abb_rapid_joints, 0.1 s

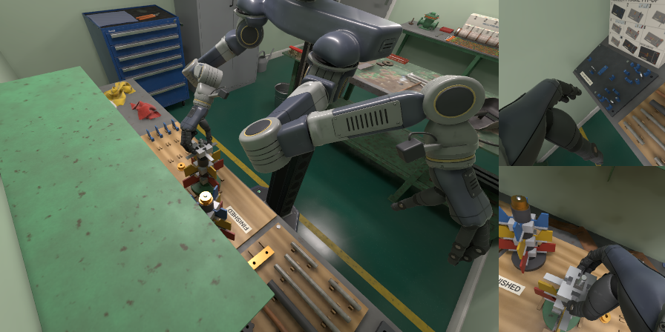R joints 31 50 -86 118 28 -78 70, 403 36 233, -7 33 -94, 98 22 1, 50, tips 15 12 124, 23 77 125, 6 77 125, -10 43 56, -22 42 51. L joints 28 86 57 105 -72 -93 -35, 179 620 423, 0 0 -100, 2 -100 0, 96, tips 15 12 123, 21 -106 124, 4 -106 125, -13 -107 122, -28 -104 102. Torso joints 731. Base. Camera 584 617 791, -38 -56 -74, -86 50 7
T_ROB_R: MoveAbsJ [31.4,49.6,-85.5,117.8,27.5,-78.4,69.7], vmax, fine, tool0;
T_ROB_R: g_MoveTo 50.1;
T_ROB_R: Set_thumb [14.9,11.8,124.5];
T_ROB_R: Set_index [23.1,77.0,125.4];
T_ROB_R: Set_middle [6.2,76.9,125.2];
T_ROB_R: Set_ring [-10.1,42.9,55.7];
T_ROB_R: Set_little [-22.0,41.9,50.9];
T_ROB_L: MoveAbsJ [27.8,86.3,57.2,105.0,-71.6,-93.1,-34.5], vmax, fine, tool0;
T_ROB_L: g_MoveTo 96.0;
T_ROB_L: Set_thumb [15.1,12.0,123.1];
T_ROB_L: Set_index [21.1,-105.7,124.2];
T_ROB_L: Set_middle [4.0,-106.2,125.3];
T_ROB_L: Set_ring [-12.5,-106.9,121.5];
T_ROB_L: Set_little [-28.1,-104.4,102.2];
Set_torso [730.6];
Set_base [0.0,0.0,0.0];

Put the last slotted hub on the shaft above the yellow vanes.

T_ROB_R: MoveAbsJ [34.0,47.1,-89.6,116.3,24.4,-74.8,69.1], vmax, fine, tool0;
T_ROB_R: g_MoveTo 35.6;
T_ROB_R: Set_thumb [17.3,34.2,121.3];
T_ROB_R: Set_index [22.7,67.6,123.4];
T_ROB_R: Set_middle [5.6,65.6,122.2];
T_ROB_R: Set_ring [-10.6,42.4,55.8];
T_ROB_R: Set_little [-21.6,41.9,50.8];
Set_base [0.1,0.0,0.0];
